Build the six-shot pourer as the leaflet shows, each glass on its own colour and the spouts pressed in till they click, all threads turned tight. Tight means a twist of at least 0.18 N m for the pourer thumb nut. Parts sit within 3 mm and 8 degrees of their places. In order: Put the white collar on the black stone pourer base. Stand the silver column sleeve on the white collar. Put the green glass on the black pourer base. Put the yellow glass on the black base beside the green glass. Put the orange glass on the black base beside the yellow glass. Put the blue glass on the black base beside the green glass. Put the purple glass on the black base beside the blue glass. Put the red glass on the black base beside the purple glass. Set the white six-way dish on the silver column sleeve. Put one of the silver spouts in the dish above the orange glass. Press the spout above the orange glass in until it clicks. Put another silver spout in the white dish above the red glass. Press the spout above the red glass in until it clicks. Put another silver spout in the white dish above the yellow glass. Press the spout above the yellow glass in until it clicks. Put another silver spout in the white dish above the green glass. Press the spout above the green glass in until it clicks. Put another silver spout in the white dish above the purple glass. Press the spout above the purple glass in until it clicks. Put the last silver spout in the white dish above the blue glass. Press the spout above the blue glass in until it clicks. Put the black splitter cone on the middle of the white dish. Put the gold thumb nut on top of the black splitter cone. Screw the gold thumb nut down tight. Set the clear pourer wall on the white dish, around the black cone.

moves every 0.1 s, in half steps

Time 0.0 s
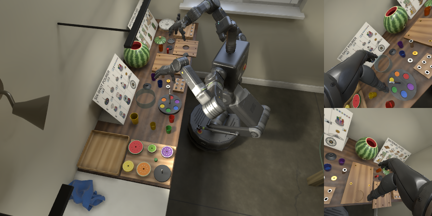C556 R516743563500600500414500552096t515488623i521606624m504606625r487607622l472604602e579716615 L495758480500600500586500448096t515512623i521394624m504394625r487393622l472396602e558732405

R502498501 L502498501
Lm500502500
Li498500500m500519499r500511501l500502501
Li496500500m500544485r500542494l502524507
Li495500500m502555462r502563467l506554496
Lm502541456r503551448l507561468
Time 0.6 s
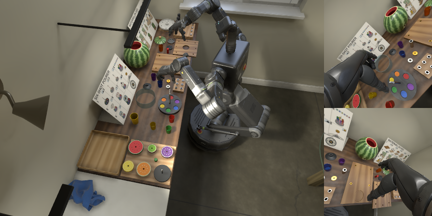C556 R516742563500600500414500552096t515488623i521606624m504606625r487607622l472604602e579716615 L495758480500600500586500448076t515512623i517395624m505447599r488449603l476437606e558732405

Li498500500m502518469l505539455
Ll501511465
Lm500501494l500499484
Lm500500495r500499495l500499494
R510500513e513496510 Ll501500497
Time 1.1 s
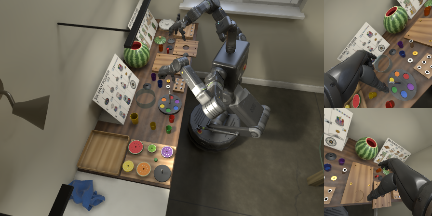C556 R516743563500600500414500552096t515488623i521606624m504606625r487607622l472604602e579716615 L495758480500600500586500448072t515512623i516395624m506457575r490460568l478461561e558732405

R520500533e532488524
R537500560e552492547 Lr500500499
R553500583
R564502601
R567500611
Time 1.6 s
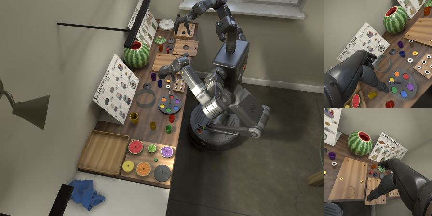C556 R525743579500600500414500552096t515488623i521606624m504606625r487607622l472604602e592717628 L495758480500600500586500448072t515512623i516395624m506456574r490460566l479461560e558732405

R569502612
R570502613
R570502613e597540561
R570502616
R572502614
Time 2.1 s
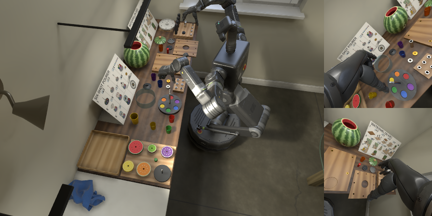C556 R544744610500600500414500552096t515488623i521606624m504606625r487607622l472604602e616727645 L495758480500600500586500448072t515512623i516395624m506456574r490460566l479461560e558732405

R572504614
R570504616
R570504616
R567502608e586546509
R559502597e575540504
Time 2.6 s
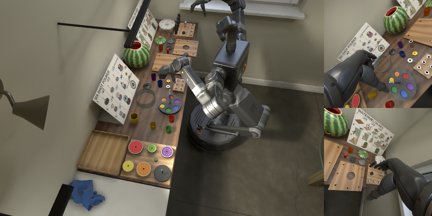C556 R562745638500600500414500552096t515488623i521606624m504606625r487607622l472604602e640741652 L495758480500600500586500448072t515512623i516395624m506456574r490460566l479461560e558733405

R548500579e556528499
R533500555 L500498500
R519500532
R508500513
hold
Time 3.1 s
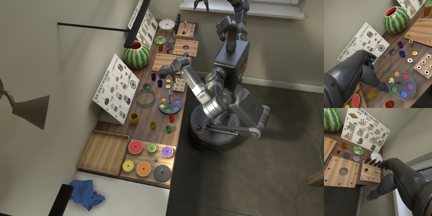C556 R568745649500600500414500552096t515488623i521606624m504606625r487607622l472604602e648746652 L495758480500600500586500448072t515512623i516394624m506456574r490460566l479461560e558732405

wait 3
R499498502
hold
hold
R498498499
B500500503
B500498509
B499496519
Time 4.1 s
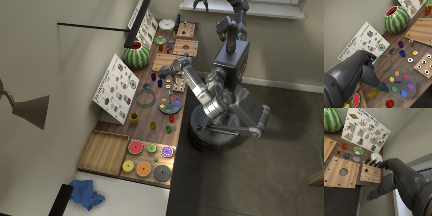C556 R566745648500600500414500551096t515488623i521606624m504606625r487607622l472604602e646746653 L496758479500600500586500449072t515512623i516394624m506456574r490460566l479461560e559732404

B499495529
B499494538
B499492546
B499490553
B498489560
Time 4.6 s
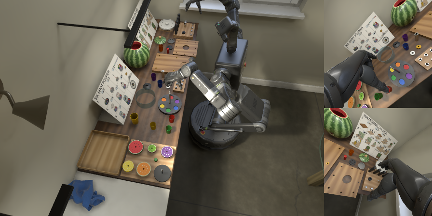C556 R550745642500600500407500537096t515488623i521606624m504606625r487607622l472604602e628746659 L506758464500600500593500463072t515512623i516394624m506456574r490460566l479461560e580732400

B498489567
B498488572
B499487574
B499486579
B498486580
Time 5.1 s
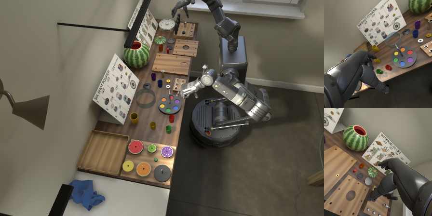C556 R522745626500600500401500510096t515488623i521606624m504606625r487607622l472604602e593746663 L529758442500600500599500490072t515512623i515394624m506456574r490460566l479461560e617732401

B498485580
B498485580
B498486578
B498487575
B499488570
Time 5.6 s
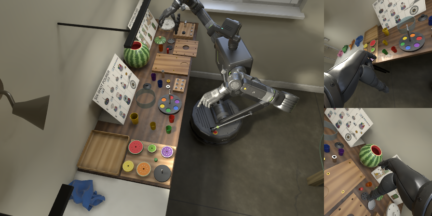C556 R501745603500600500401500483096t515488623i521606624m504606625r487607622l472604602e556746656 L557758428500600500599500517072t515512623i515394624m506456574r490460566l479461560e656732413

B499489565
B499490559
B498491552
B498492544
B499493536
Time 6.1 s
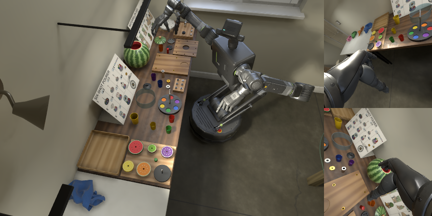C556 R487745577500600500409500460096t515488623i521606624m504606625r487607622l472604602e531746645 L584758421500600500591500540072t515512623i515394624m506456574r490460566l479461560e681732429

B500495526
B500497517
B500499508
hold
hold
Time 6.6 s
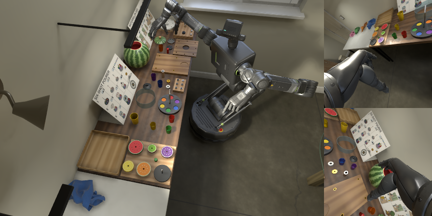C556 R485745571500600500411500454096t515488623i521606624m504606625r487607622l472604602e524746641 L590758421500600500589500546072t515512623i515394624m506456574r490460566l479461560e687732434

hold
hold
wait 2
L498500499503498502500
L495504496506496505500e500520487
L491506496511496508500e497534478
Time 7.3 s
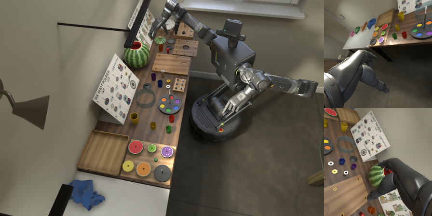C556 R485745571500600500411500454096t515488623i521606624m504606625r487607622l472604602e524746641 L590758420498600502588500547072t515512623i515394624m506456574r490460566l479461560e687734433

L486510495514494511500e492542471
L482512497519492512500e488548466
L476514499523492512500e480556460
L466514502525492514500e469562454
L455516506528492513500e459568449
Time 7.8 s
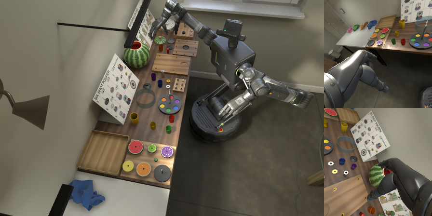C556 R485745571500600500411500454096t515488623i521606624m504606625r487607622l472604602e524746641 L584761421487597519585501552072t515512623i515394624m506456574r490460566l479461560e683747424

L446514515528494513500e447568447
L438510523529496512500e433564447
L429506531528498509500
L420500543525498506500e404548448
L415496553524500505500e394534455
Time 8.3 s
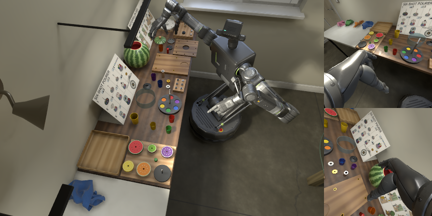C556 R485745571500600500411500454096t515488623i521606624m504606625r487607622l472604602e524746641 L567764428478588541583495555072t515512623i515394624m506456574r490460566l479461560e664762410

L413488565520502503500e385520463
L413482575514502501500e374508470
L416476585508502499500e372488481
L420474593504502498500e373472492
L429472597500502497500e378460503
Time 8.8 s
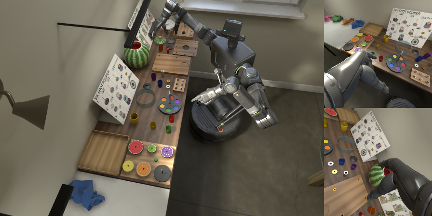C556 R485745571500600500411500454096t515488623i521606624m504606625r487607622l472604602e524746641 L545759447479583552584489553072t515512623i515394624m506456574r490460566l479461560e633762404

L438472599495500496500e389448511
L448474596492498497500e395438523
L454474591488498499500e406438529
L462478584487496500500e420438533
L471482576486496502500e432440537
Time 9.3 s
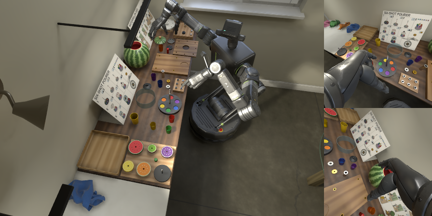C556 R484745571500600500411500454096t515488623i521606624m504606625r487607622l472604602e524746641 L532754469481587546584490554072t515512623i515394624m506456574r490460566l479461560e607748410

L477484568486494502500e445442539
L484486558488494503500e455448536
L488490546489494504500e463460532
L492494534490496503500e474470525
L495492524493498502500e484476518
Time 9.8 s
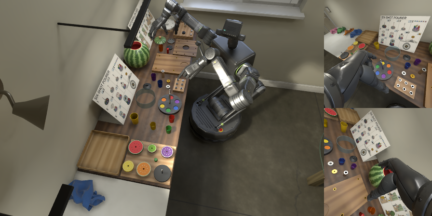C556 R484746571500600500411500454096t515488623i521606624m504606625r487607622l472604602e524746641 L526751484477591534581499559072t515512623i515394624m506456574r490460566l479461560e596735419

L499494514
hold
hold
hold
hold
hold
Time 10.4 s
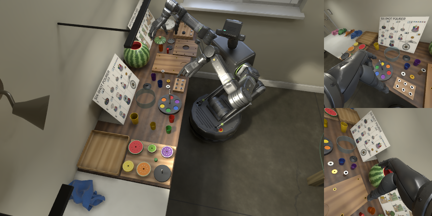C556 R484745571500600500411500454096t515488623i521606624m504606625r487607622l472604602e524746641 L526751486476591533581500559072t515512623i515394624m506456574r490460566l479461560e595734420

L504498498
L507496498
hold
hold
hold
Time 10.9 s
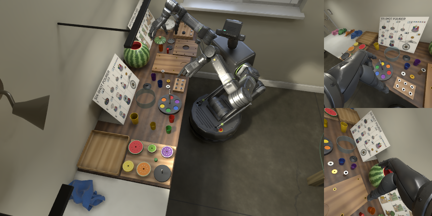C556 R485745571500600500411500454096t515488623i521606624m504606625r487607622l472604602e524746641 L526750486476591533581500559072t515512623i515394624m506456574r490460566l479461560e595734420

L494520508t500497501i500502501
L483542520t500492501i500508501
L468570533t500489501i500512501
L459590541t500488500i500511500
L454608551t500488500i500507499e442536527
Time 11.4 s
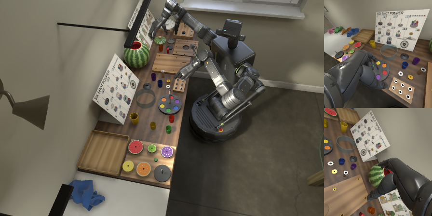C556 R484746571500600500411500454096t515488623i521606624m504606625r487607622l472604602e524746641 L518766493477592533581500559052t515499624i516409626m506456574r490460566l479461560e588739423

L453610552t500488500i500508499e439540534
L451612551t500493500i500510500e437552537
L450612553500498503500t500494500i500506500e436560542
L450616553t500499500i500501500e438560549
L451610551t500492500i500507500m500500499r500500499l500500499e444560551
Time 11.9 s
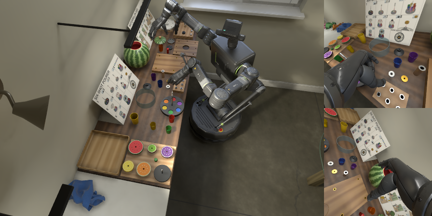C556 R484745571500600500411500454096t515488623i521606624m504606625r487607622l472604602e524746641 L505796507476591533580500559037t515489624i516417625m506456574r490460566l479461560e572751432

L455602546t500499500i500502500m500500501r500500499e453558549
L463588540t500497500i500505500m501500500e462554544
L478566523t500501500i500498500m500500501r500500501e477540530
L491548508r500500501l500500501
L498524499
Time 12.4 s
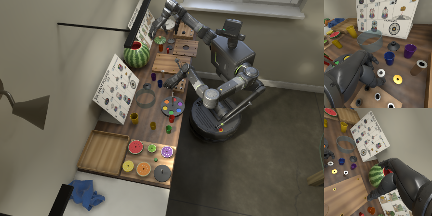C556 R484745571500600500411500454096t515488623i521606624m504606625r487607622l472604602e524745641 L498813514476591533580500559033t515486624i516420625m506456575r490460566l479461559e564763441

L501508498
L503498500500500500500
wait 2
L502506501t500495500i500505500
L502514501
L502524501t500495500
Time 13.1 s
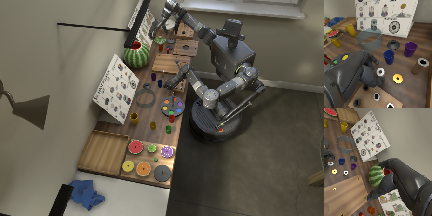C556 R485745571500600500411500454096t515488623i521606624m504606625r487607622l472604602e524745641 L498816514476591533580500560029t515483624i516423625m506456575r490460567l479461560e564765442

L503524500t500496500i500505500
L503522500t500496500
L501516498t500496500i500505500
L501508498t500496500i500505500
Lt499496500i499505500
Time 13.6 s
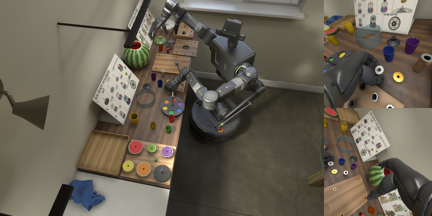C556 R484745571500600500411500454096t515488623i521606624m504606625r487607622l472604602e524745641 L498821514476591533580500559021t515478624i516428625m506456575r490460567l479461560e564769442

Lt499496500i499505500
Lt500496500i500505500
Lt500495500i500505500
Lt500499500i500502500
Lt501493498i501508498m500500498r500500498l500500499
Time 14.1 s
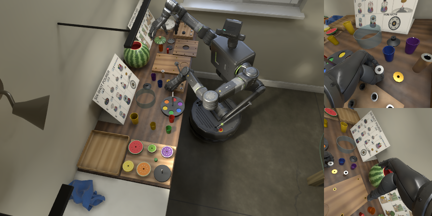C556 R485745571500600500411500454096t515488623i521606624m504606625r487607622l472604602e524745641 L498822514476591533580500560014t515474625i515434626m506457575r490460566l479461560e564769442

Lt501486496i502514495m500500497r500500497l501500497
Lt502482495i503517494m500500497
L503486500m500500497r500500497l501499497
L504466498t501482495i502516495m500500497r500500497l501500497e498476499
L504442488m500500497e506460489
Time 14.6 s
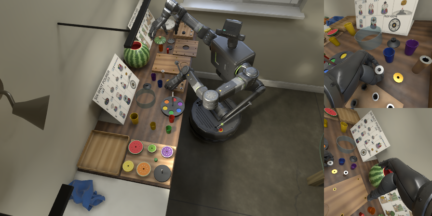C556 R484745571500600500411500454096t515488623i521606624m504606625r487607622l472604602e524746641 L498819514476591533580500560012t515473624i516436625m506456570r490460562l479461556e564767442

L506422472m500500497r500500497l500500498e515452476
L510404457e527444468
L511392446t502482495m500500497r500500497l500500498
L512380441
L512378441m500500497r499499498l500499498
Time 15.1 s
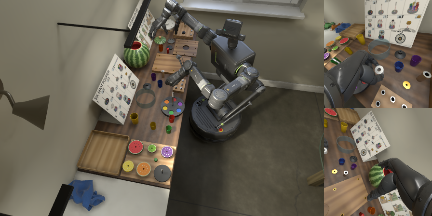C556 R485745571500600500411500454096t515488623i521606624m504606625r487607622l472604602e524745641 L500792502475591533580500560012t515473624i515436625m506456566r491460558l479461553e571753433

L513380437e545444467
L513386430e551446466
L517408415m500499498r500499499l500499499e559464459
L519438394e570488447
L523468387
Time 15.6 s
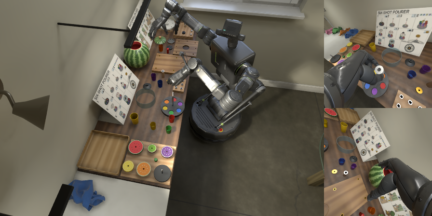C556 R485745571500600500411500454096t515488623i521606624m504606625r487607622l472604602e524746641 L504770480476591533580500560013t515473624i515436625m506455563r490459557l478459551e585743422

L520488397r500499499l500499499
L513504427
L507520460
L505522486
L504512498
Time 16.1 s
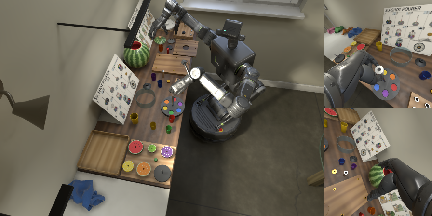C556 R484745571500600500411500454096t515488623i521606624m504606625r487607622l472604602e524746641 L506773468476591533580500559013t515473624i515436625m506455562r490458556l478458550e595748415

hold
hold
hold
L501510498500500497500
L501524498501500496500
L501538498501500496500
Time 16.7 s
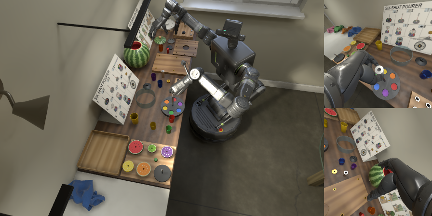C556 R485745571500600500411500454096t515488623i521606624m504606625r487607622l472604602e524746641 L506775468477592533580499560013t515473624i515436625m506455562r490458556l478458550e595749415

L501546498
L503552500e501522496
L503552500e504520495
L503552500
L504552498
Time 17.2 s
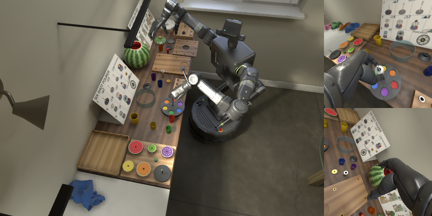C556 R485745571500600500411500454096t515488623i521606624m504606625r487607622l472604602e525746641 L506788468478592533580498559013t515473624i515436625m506455562r490458556l478458550e595755414

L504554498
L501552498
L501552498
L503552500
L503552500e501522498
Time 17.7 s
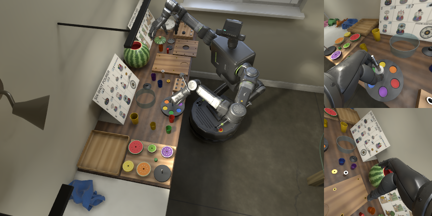C556 R484745571500600500411500454096t515488623i521606624m504606625r487607622l472604602e525746641 L506802468478592533580498559013t515473624i515436625m506455562r490458556l478458550e596762413

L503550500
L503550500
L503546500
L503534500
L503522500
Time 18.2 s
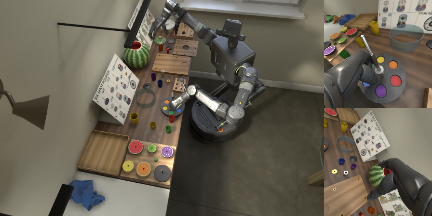C556 R484745571500600500411500454096t515488623i521606624m504606625r487607622l472604602e524746641 L506814468478592533580498559013t515473624i515436625m506455562r490458556l478458550e596768413

L503510500
hold
hold
L501498498t500486497i502512497r500499500
L501496498t500495499i501504499
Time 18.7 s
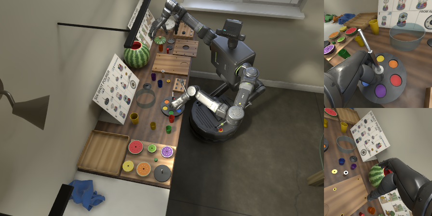C556 R485745571500600500411500454096t515488623i521606624m504606625r487607622l472604602e524746641 L506816468478592533580498559013t515473624i515436625m506455562r490458556l478458550e596769413

Lt500501500i500499500r500501500
L504492498t500501500i500499500r500501500
L508476493t500502500i500499500
L511458486t500502500i500498500
L511438486t500506500i500494500m500500502r500500501l500501501e513464492
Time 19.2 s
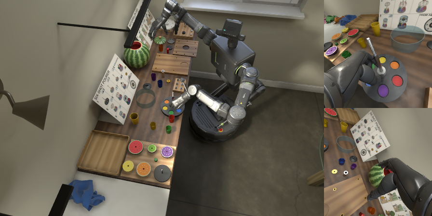C556 R484745571500600500411500454096t515488623i521606624m504606625r487607622l472604602e524746641 L507810466478592533580498560017t515476625i515432625m506455563r490458556l478458550e597767412

L508420489t500509500i500490500m500501506r500501504l500501503e508454496
L506394495t500507500m500502507l501503504e506444499
L503374500m500501507r500501507l501502505e499440504
L501362506502502501500m500500506l500501503e490438513
L498364519r500500504l500500502e484436518
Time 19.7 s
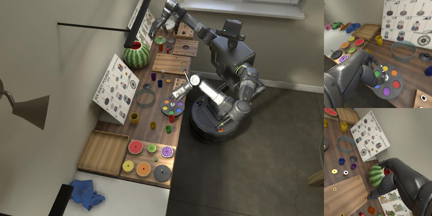C556 R485745571500600500411500454096t515488623i521606624m504606625r487607622l472604602e524746641 L507782466478592533581498559029t515484625i515423625m506457572r490460564l478461556e598754412

L492376547503504502500r500500502l500500502e467436530
L484396578505504504500m500500501r500500502e447444543
L475432606505504504500l501500502e435454553
L470464626506506505500
L470488636508506506500l500500502
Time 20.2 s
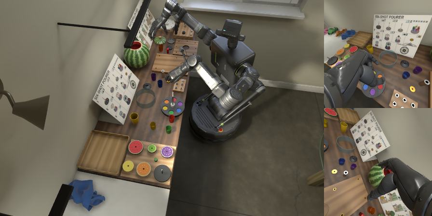C556 R484745571500600500411500454096t515488623i521606624m504606625r487607622l472604602e524746641 L501763490477589538583498556029t515484625i515423625m506457574r490460566l479461559e585740424

L472496634507506508500l500500501
L471498631507506508500e430488580
L470498633508506506500e435486586
L470500633508506506500e438488596
L471508631507506508500e441500598
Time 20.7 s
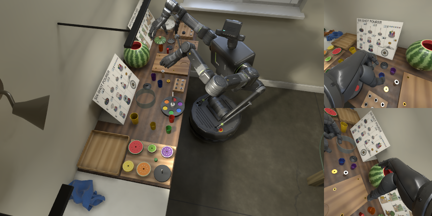C556 R484745571500600500411500454096t515488623i521606624m504606625r487607622l472604602e524746641 L493763524475586545586499551029t515484625i515423625m506457574r490460566l479461559e567737445

L475536619507506508500e449514587
L480572600506504505500e463512572
L486606562505502504500e472530544
L494622525503502502500e478558513
L502622504e482578494
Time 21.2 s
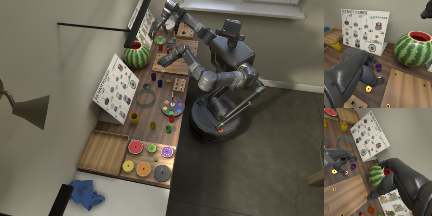C556 R484745571500600500411500454096t515488623i521606624m504606625r487607622l472604602e524746641 L488783543473584548587500549029t515484625i515423625m506457574r490460566l479461559e558744459

L504608498
L504578498500500503500e491566496
L504556501e493560500
L503528500e497540498
hold
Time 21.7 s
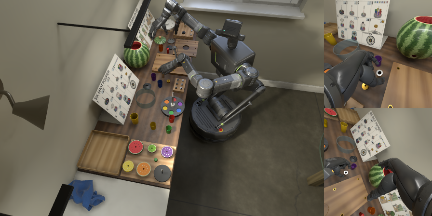C556 R484745571500600500411500454096t515488623i521606624m504606625r487607622l472604602e524746641 L489802543473583549588500548029t515484625i515423625m506457574r490460566l479461559e556759458

hold
hold
hold
L503506500t500495500i500505500
L501516498501500498500
L503526500t500495500i500505500e499534502
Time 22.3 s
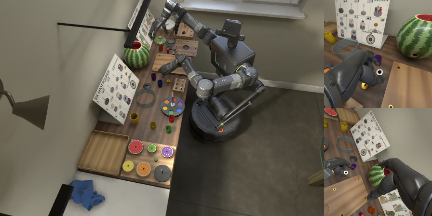C556 R485745571500600500411500454096t515488623i521606624m504606625r487607622l472604602e524746641 L489804543473583549588500548023t515480625i515427625m506457574r490460566l479461559e555761458

L502530497t500495500i500505500e500546500
L504524498t500495500i500505500e499538502
L503518500t500495500i500505500
L503508500t500495500i500505500
Lt500495500i500505500
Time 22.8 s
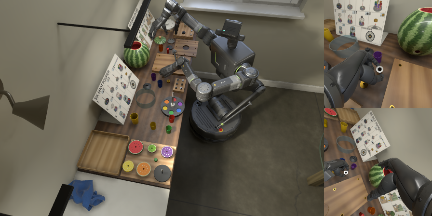C556 R484745571500600500411500454096t515488623i521606624m504606625r487607622l472604602e524746641 L489809543474583549588499548013t515473625i515434626m506457574r490460566l479461559e555768458

Lt500495500i500505500
Lt500495500i500505500
Lt500498499i500502499
Lt501490497i501510497m500500499r500500499l500500499
Lt502482494i503517494m500500497r500500497l501500497
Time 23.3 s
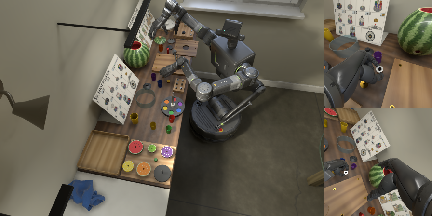C556 R484745571500600500411500454096t515488623i521606624m504606625r487607622l472604602e524746641 L489809542474583549588499548008t515470624i515437625m506457574r490460566l479461559e555768458

Lt502477492i504522492
Lm500500497r500500497l501499497
L503486500t502478492i503522491m500500497r500500497l500500498
L502468497m500500497l500500498
L505446484m500500497r500500497l500500498
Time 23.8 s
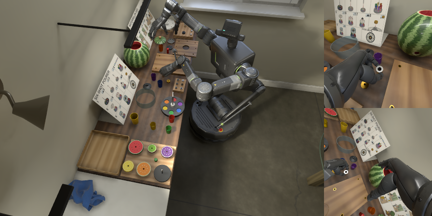C556 R484745571500600500411500454096t515488623i521606624m504606625r487607622l472604602e524746641 L489806542474583549588499548007t515469624i515438625m507456569r491460561l479461555e555767458

L510430463
L515418444m500500497r500500497l500499498e522454454
L519408429e531446443
L521400423m500500497r499499498l500499498e536444442
L522400421500500500500e541454439
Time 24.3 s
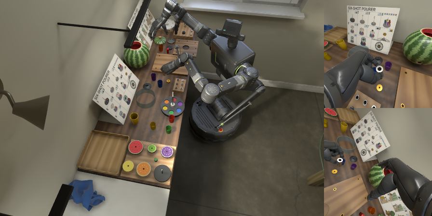C556 R485745571500600500411500454096t515488623i521606624m504606625r487607622l472604602e524746641 L492784526473583549587500548007t515469624i515438625m507456565r490459557l479459552e562756446

L520396420e544452445
L521400416m500499498r500499499l500499499e549454445
L523406410
L526420402
L528438393r500498499
